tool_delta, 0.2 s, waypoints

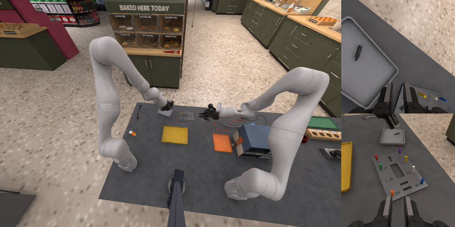R 255 731 566, -76 57 31, 37 0 93, 16. L -7 736 649, 36 84 39, 79 -50 34, 14. Camera 820, 0 78 62, 100 0 0

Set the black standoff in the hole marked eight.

R497499497501500499500 L508488503504517513500
